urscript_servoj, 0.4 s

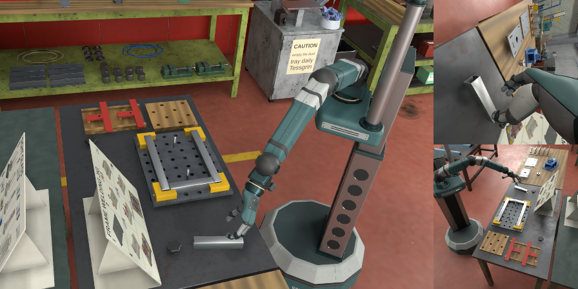R joints -75 68 56 11 -55, 280 753 90, 56 18 -81, -44 89 -11, 47, tips 15 16 124, 24 78 125, 6 78 125. Torso joints 696. Base. Camera 62 1732 1196, 23 -76 -61, -93 -36 10
servoj([-1.3093, 1.1934, 0.9780, 0.1923, -0.9679])
rq_move(130)
set_thumb([0.015, 0.016, 0.124])
set_index([0.024, 0.078, 0.125])
set_middle([0.006, 0.078, 0.125])
set_torso([0.696])
set_base([0.000, 0.000, 0.0000])

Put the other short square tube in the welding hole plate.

servoj([-1.3109, 1.1931, 0.9794, 0.1915, -0.9671])
set_thumb([0.015, 0.015, 0.124])
set_base([-0.010, 0.000, -0.0036])
